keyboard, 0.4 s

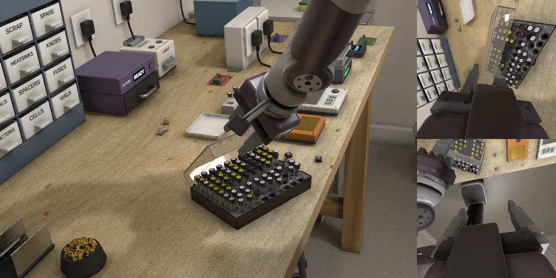R 193 252 832, 0 100 0, 40 0 91, 94. L 18 427 802, -42 74 52, 46 67 -58, 35. Camera 554, -4 47 88, 100 8 0

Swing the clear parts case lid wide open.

L> a20 r13 w25 k5 l5
